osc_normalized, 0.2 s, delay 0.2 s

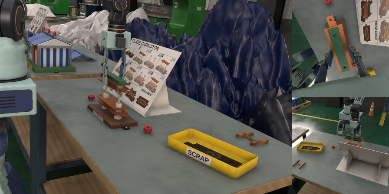R 451 201 154, 1 0 -100, 100 0 1, 55. Base. Camera -69 -895 457, 50 82 -29, 86 -50 9

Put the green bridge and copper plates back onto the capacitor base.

[0.003, 0.002, -0.044, 0.000, 0.000, 0.000, 0.34, 0.000, 0.000, 0.000]
